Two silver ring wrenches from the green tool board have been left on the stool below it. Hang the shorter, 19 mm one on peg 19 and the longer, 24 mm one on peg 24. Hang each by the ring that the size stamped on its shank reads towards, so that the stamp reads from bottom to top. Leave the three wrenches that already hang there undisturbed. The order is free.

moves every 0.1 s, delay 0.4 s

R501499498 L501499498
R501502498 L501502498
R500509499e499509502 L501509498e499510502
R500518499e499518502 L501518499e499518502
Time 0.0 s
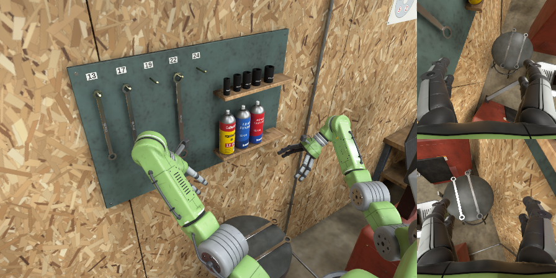C534 R593694495431572490473488595126t518426647i518574647m482574647r482426647e644679430 L484655435528579555574519436126t518574647i518426647m482426647r482574647e513652359

R500522499e499522502 L500523499e499522502
R500519499e499521501 L500520499e499520501
R501513499e499515502 L500513498e499514501
R501504498 L501504498
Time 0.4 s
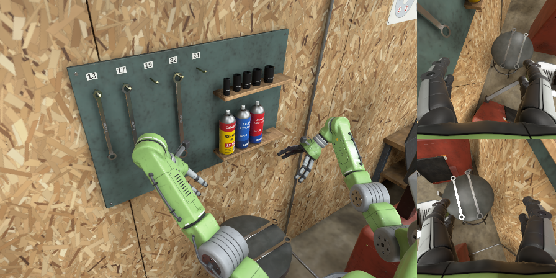C534 R593697495432572489473488595126t518426647i518574647m482574647r482426647e644680430 L485658434527579555574519436126t518574647i518426647m482426647r482574647e513654359

hold
hold
hold
hold
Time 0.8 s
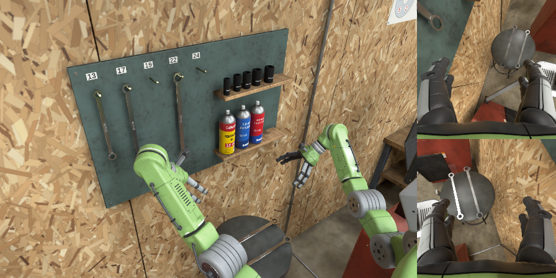C534 R593705495432572489473488595126t518426647i518574647m482574647r482426647e644689430 L484665435528579555574519436126t518574647i518426647m482426647r482574647e513662359

R500500499
hold
hold
hold
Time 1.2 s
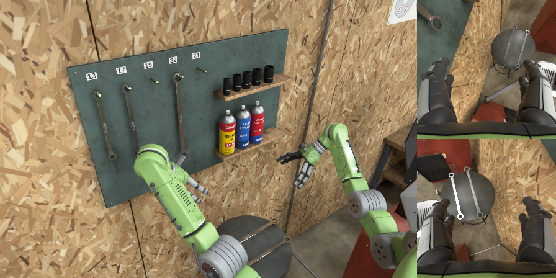C534 R593704495431572490473488595126t518426647i518574647m482574647r482426647e644689430 L484665435528579555574519436126t518574647i518426647m482426647r482574647e513662359

hold
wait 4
L504502498t500495500i500505500m500505500r500495500
L508505497t500490500i500510500m500510500r500490500
L514510497501502502500t500488500i500512500m500512500r500488500
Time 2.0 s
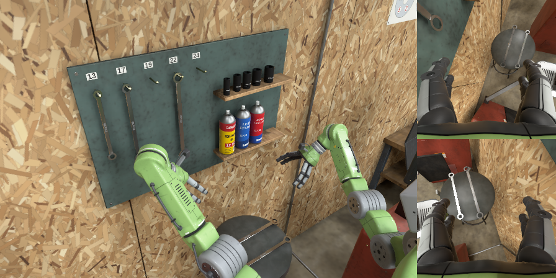C534 R593704495431572489473488595126t518426647i518574647m482574647r482426647e644689430 L484665435528579555574519436126t518574647i518426647m482426647r482574647e513662359

L520515496501505504500t500490500i500511500m500511500r500489500
L527521496502510508500t500493500i500511500m500511500r500489500
L531524495504515512500t500495500i500511500m500511500r500489500
L531523496505520515500t500495500i500511500m500511500r500489500
L529521496504523517500t500494499i500511498m500511498r500489498
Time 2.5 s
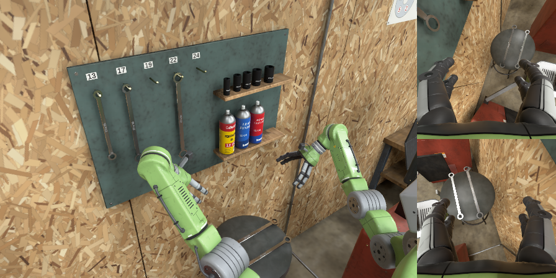C534 R593704495432572489473488595126t518426647i518574647m482574647r482426647e644689430 L487667434527579555573520435112t518564647i518436647m482436647r482564647e515666358

L525519497504524518500t500493500i500511494m500511494r500489494
L523519497504524518500t500492500i500512488m500512488r500488488
L522518497504525518500t500491498i500512486m500512486r500488486
L522518496504525518500t500491494i500511490m500511490r500489490
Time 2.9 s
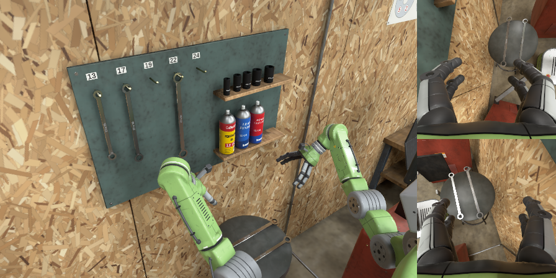C534 R593704495431572489473488595126t518426647i518574647m482574647r482426647e644689430 L499676433525580555556535424090t518555647i518449647m482449647r482551647e524677356

L522518496504524517500t500491490i500510495m500510495r500490495
L522518497503524517500t500490488i500503499m500503499r500497499
Re499499501 L522518497503525517500t500489490i500504500m500504500r500496500e515515498
L522518497503525517500t500491494i500502500m500502500r500498500
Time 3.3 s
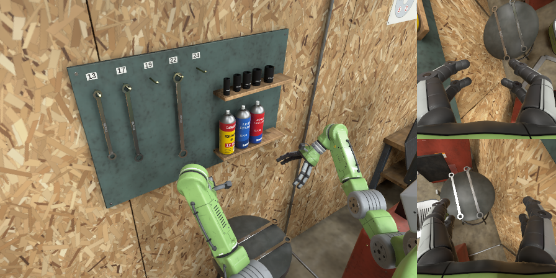C534 R593704495431572489473488595126t518426647i518574647m482574647r482426647e644689430 L509684432522583552516549415063t518545646i518466635m482466635r482534635e532682354

L521519497503525516500t500493498
L521518498502525516500t500500501i500509497m500509497r500491497
L522519497502525516500t500498500i500501500m500501500r500499500
L522518497502525517500r500501500
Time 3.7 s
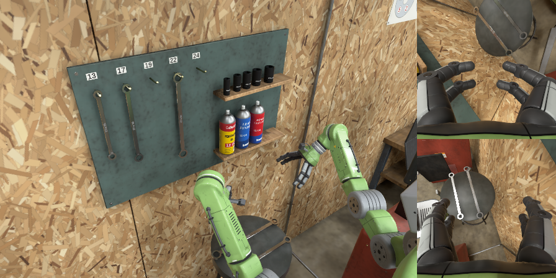C534 R593704495431572489473488595126t518426647i518574647m482574647r482426647e644688430 L518692431518585549473553419042t518531633i518474631m482473631r482526631e540688351

L521519497502525516500i500496501m500496501r500504501
L520519498502526516500
L520519498501526515500
L521519498501526515500
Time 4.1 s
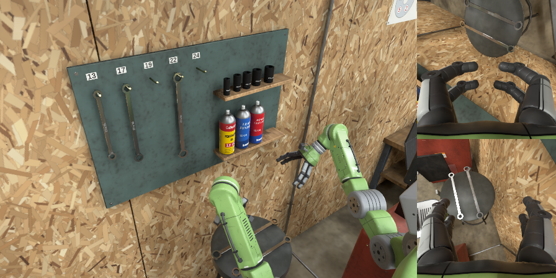C534 R593704495431572489473488595126t518426647i518574647m482574647r482426647e644688430 L526700431515587547435544438031t518527632i518479629m482479629r482521629e546693348

L520520498501526515500
L520520498501526515500
L520520498500526515500
L519520498500526515500
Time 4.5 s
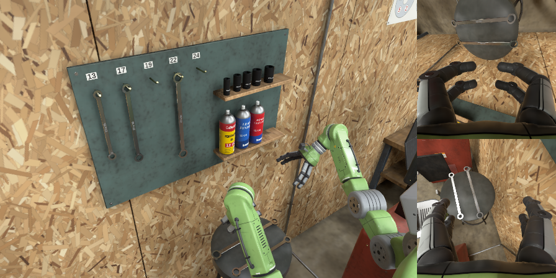C534 R593704495431572489473488595126t518426647i518574647m482574647r482426647e644688430 L535708430511589544409527468033t518525631i518476631m482476631r482524630e552697345

L519521499500526514500
L519521499499526514500
L518521499499526514500
L518522500499527513500
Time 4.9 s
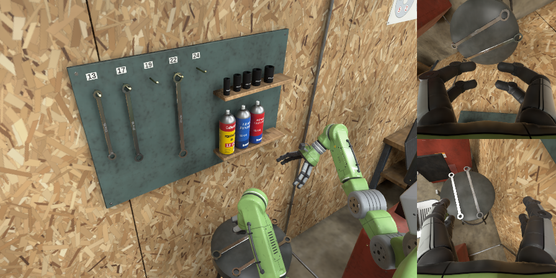C534 R593704495431572489473488595126t518426647i518574647m482574647r482426647e644688430 L543717430508591541400506505033t518525631i518475631m482475631r482524630e558701341

L518524501499527513500
L518527501499526513500
L518531502499524512500
L518534504499521510500
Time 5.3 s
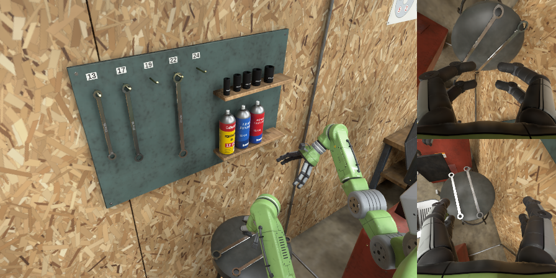C534 R593704495431572489473488595126t518426647i518574647m482574647r482426647e644688430 L551726430504592538410486542033t518525631i518475631m482475631r482524630e562704339

L514532505499515507500
L509527505500509504500
L504519504500504501500
L502511502
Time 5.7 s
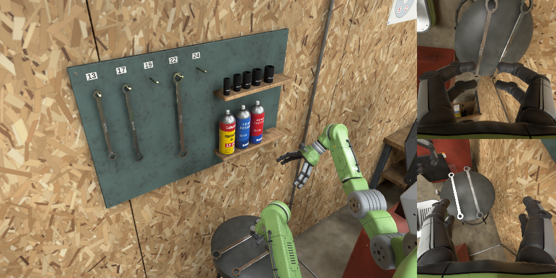C534 R593704495431572489473488595126t518426647i518574647m482574647r482426647e644688430 L559737431500594535436473572033t518525631i518475631m482475631r482524630e564707337

L500504500
hold
hold
L500499499
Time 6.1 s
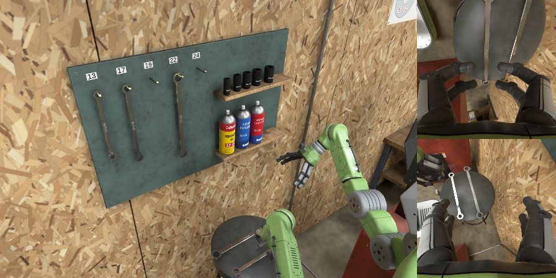C534 R593704495431572489473488595126t518426647i518574647m482574647r482426647e643688430 L563749434499594534450470581033t518525631i518475631m482475631r482524630e566712338

L500500499
L500502501
L499505503499500500500
L498510507496500500500
L498515510493500500500
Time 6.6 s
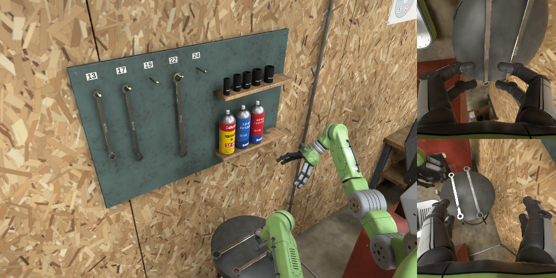C534 R593704495431572489473488595126t518426647i518574647m482574647r482426647e644688430 L563750434499594534449470581033t518525631i518475631m482475631r482524630e566712338

L498521512490499500500
L497525513487499499500
L497528513485499499500
L498529511484499499500
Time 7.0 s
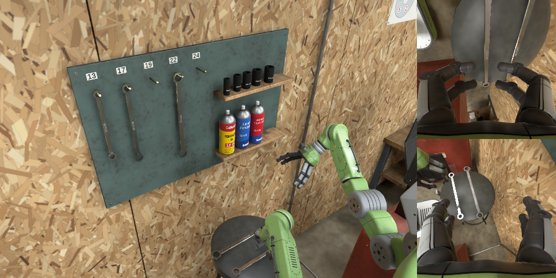C534 R593704495431572490473488595126t518426647i518574647m482574647r482426647e643688430 L563753435499595532449472582033t518525631i518475631m482475631r482524630e566712341

L498529508487499500500
L498528506492499500500
L499525502497499500500
L499520500
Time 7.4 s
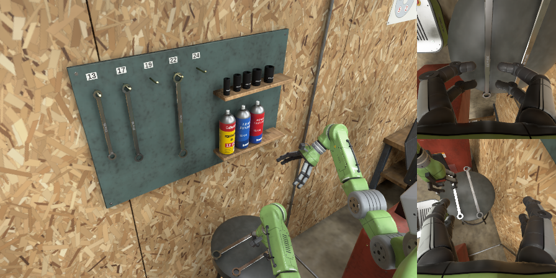C534 R593704495431572490473488595126t518426647i518574647m482574647r482426647e643689430 L562763441500599514448488585033t518525631i518475631m482475631r482524630e565708355

L500514499
L500510500
L500508499
L500507499
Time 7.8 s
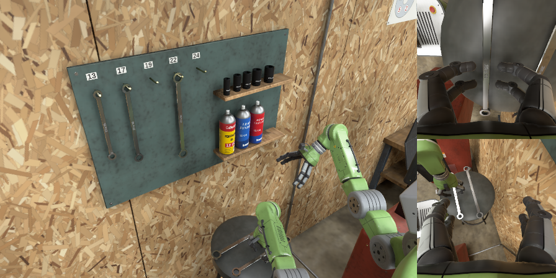C534 R593705495431572490473488595126t518426647i518574647m482574647r482426647e643689430 L561775444500600499447501585033t518525631i518475631m482475631r482524630e564706367

hold
hold
Lt500502502r500502502
hold
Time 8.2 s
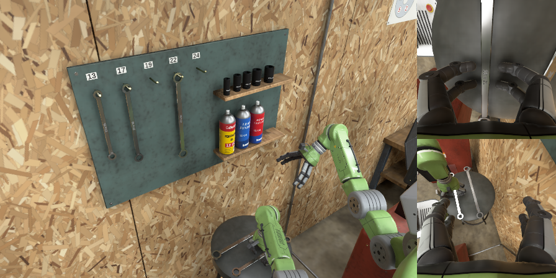C534 R593704495431572489473488595126t518426647i518574647m482574647r482426647e644688430 L561780444500600500447500585032t518524630i518475631m482475631r482524630e564708367

Lt500498502i500502500m500502500r500499502
Lt500496501i500505500m500505500r500497501
L500506497r500496501
Li500505500m500505500r500496501
Lt500499501i500505500m500504500
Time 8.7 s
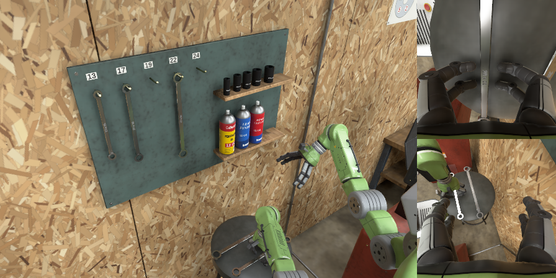C534 R593704495431572489473488595126t518426647i518574647m482574647r482426647e643688430 L561780444500600501447499585032t518523629i518476630m482475630r482523629e564709367

Lt500499501m500499500r500497501
Lt500498501i500499500r500497501
Lt500497502r500497502
Lm500499501r500497502
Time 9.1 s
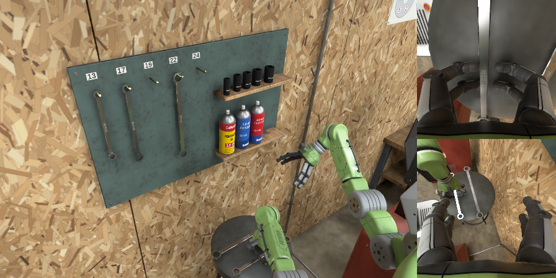C534 R593704495431572489473488595126t518426647i518574647m482574647r482426647e643688430 L561780445500600501447499585022t518519629i518481630m482481630r482519629e564709367

Lt500497502r500497502
Lt500497501r500496501
Lr500496501
Lt500498501r500496501
